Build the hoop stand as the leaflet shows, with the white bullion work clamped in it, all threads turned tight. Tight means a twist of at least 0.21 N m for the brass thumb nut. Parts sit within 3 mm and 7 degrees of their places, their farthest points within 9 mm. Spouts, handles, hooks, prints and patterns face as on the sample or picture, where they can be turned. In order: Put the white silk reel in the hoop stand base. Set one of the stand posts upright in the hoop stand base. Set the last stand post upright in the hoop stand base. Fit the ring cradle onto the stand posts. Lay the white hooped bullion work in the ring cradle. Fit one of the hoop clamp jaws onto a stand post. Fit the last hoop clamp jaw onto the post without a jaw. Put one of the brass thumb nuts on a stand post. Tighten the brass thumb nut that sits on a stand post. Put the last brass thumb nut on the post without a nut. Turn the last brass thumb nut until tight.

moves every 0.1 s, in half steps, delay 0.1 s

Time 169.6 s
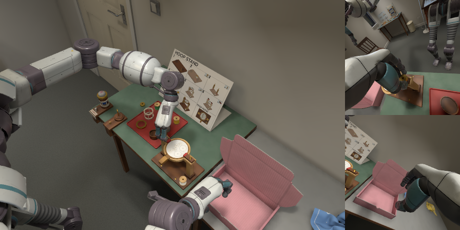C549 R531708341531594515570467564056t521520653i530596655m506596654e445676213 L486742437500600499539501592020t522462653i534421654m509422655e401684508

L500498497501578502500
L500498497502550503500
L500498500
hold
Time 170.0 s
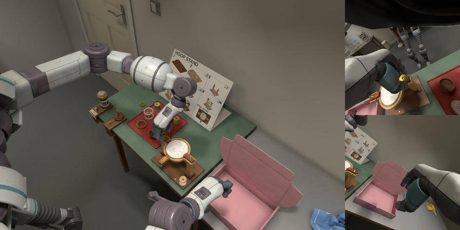C549 R531708341531594515570467564056t521520653i530596655m506596654e445676213 L486742437499600500570501571020t522462653i534421654m509422655e410683502

Lt498493498i499503499m500505498
hold
L500498500500502500500t499495499i499502500m500504499
Lt500498500i500501500m500501500
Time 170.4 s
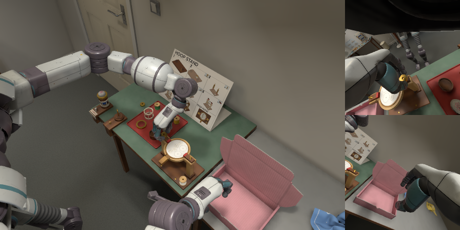C549 R531708341531594515570467564056t521520653i530596655m506596654e445676213 L486742437499600500571501571021t521463653i534421654m509422655e411683501

L500498500500498500500t501500500i501500500m500499500
L499500498500478500500i500499500e484494512
L498500501500454500500t500501500
L498500501502424499500i500498500m500499500
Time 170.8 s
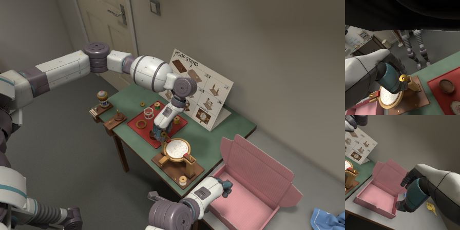C549 R531708341531594515570467564056t521520653i530596655m506596654e445675213 L486742437499600501560500580024t522464653i534420655m509420655e408682503

L497502502502402499500t500503500i500496500m500497500e414506558
L497500502499390498500t500504499i500496499m500496499
L498498501498390497500i500498500m500497500e396490559
L498498501498398497500t500501500i500499500m500497500
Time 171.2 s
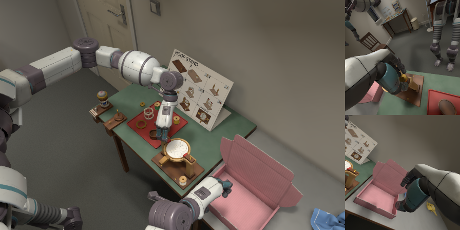C549 R531708341531594515570467564056t521520653i530596655m506596654e445676213 L486742437498600501503499600030t522467653i534416654m509417654e396683511

L500498500498406497500t500500501
L499502498499414498500t500500501
L499500498500420497500e450476523
L499498498499426496500
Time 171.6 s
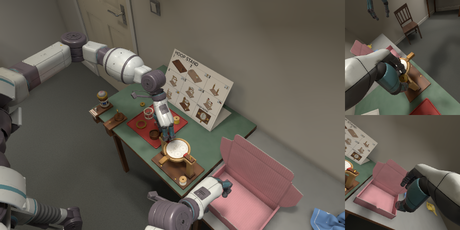C549 R531708341531594515570467564056t521520653i530596655m506596654e445676213 L486742437498600500438499578033t522468653i534416655m509415655e379678520

L499498498499428496500e464518509
L498500497499426498500e472564499
L499502498502424499500e482586489
L503500500502420499500
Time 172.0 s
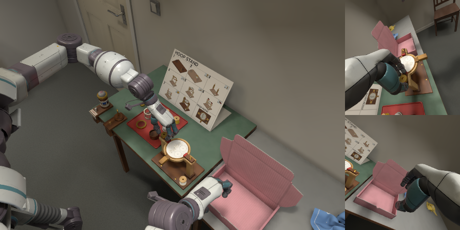C549 R531708341531594515570467564056t521520653i530596655m506596654e445676213 L486742436499600499410500544033t522468653i534416655m509415655e374683521

L503500500503414498500
L502500499503410498500
L500502497503402498500
L502500496503398498500t500498500i500502500m500503500e578544453
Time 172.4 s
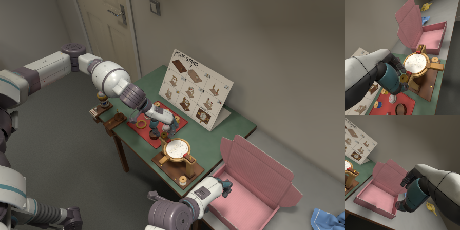C549 R531708341531594515570467564056t521520653i530596655m506596654e445676213 L486742437500600499401500487033t522468653i534416655m509415655e377693517

L500500497504412499500t500495500i500505500m500506500
L502498499504434499500
L500500500503464500500t500495500i500505500m500505500
L500502500503490500500t500498499i499500500m500501499
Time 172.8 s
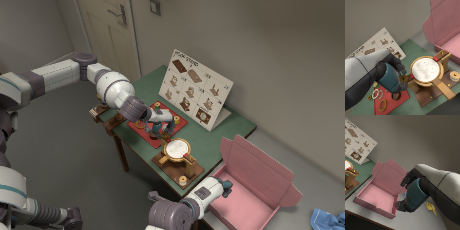C549 R531708341531594515570467564056t521520653i530596655m506596654e445676213 L486742436502600499423501436024t521465653i534420655m509420655e391702508

L500500500501520502500t501494498i499502499m500503498
L500502500501546502500t501489496i499504498m499505497e463474528
L498500501500576500500t501488497
L498500501500596500500t500488497i500506498m500506498
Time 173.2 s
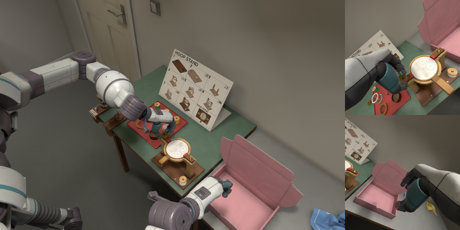C549 R531708341531594515570467564056t521520653i530596655m506596654e445675213 L486742436500600500409501459021t522463652i533421654m509421654e385698512

L498500504497602500500i499506499e426458544
L500498503497598500500
L501500502494590499500
L503500500494584499500e485444519
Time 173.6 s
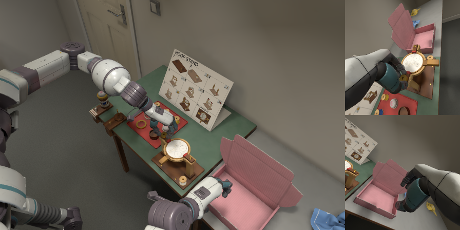C549 R531708341531594515570467564056t521520653i530596655m506596654e445676213 L486742437500600501402500518021t522463652i533421654m509421654e375692518

L502500503496582501500e505422516
L502498503497578500500e516436508
L502500503497574500500
L501500502497572500500
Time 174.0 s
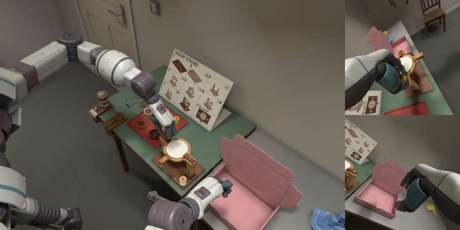C549 R531708341531594515570467564056t521520653i530596655m506596654e445676213 L486742437500600500425500567021t522463652i533421654m509421654e375680521

L501500502498576501500
L503500500498584501500
L503500500500592503500e575514466
L502500499500600503500
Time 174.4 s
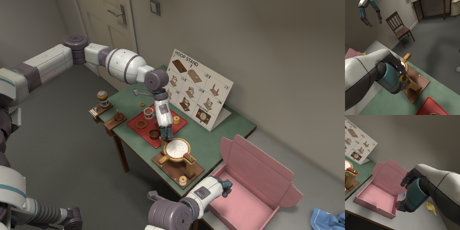C549 R531708341531594515570467564056t521520653i530596655m506596654e445676213 L486742437500600500479500598021t522463652i533421654m509421654e386683516

L502500499500608503500e600504446
L503500498500612503500
L503500498500604503500e598492441
L500500497500584503500
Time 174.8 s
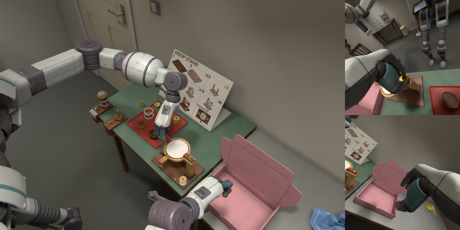C549 R531708341531594515570467564056t521520653i530596655m506596654e445676213 L486742437500600499542500591021t522463652i533421654m509421654e400684508

L499498498501560502500
L500500500503532500500
L500500500
hold
